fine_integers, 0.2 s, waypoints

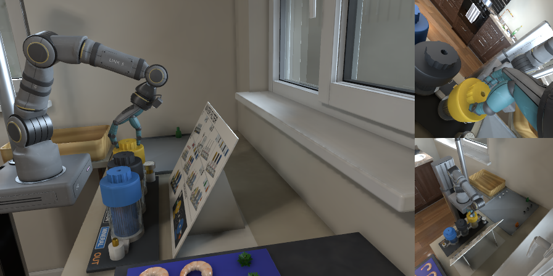R 362 -110 178, 0 1 -100, -100 -7 0, 46, tips 14 10 104, 18 69 105, 3 69 105. Base. Camera 484 -1009 449, 12 95 -29, 99 -14 -5
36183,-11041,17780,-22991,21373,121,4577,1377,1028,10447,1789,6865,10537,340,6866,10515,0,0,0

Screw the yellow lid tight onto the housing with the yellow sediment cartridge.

36071,-10926,17755,-20313,23919,112,3110,1496,3817,9845,1674,5050,10242,329,5879,10371,6,2,-1
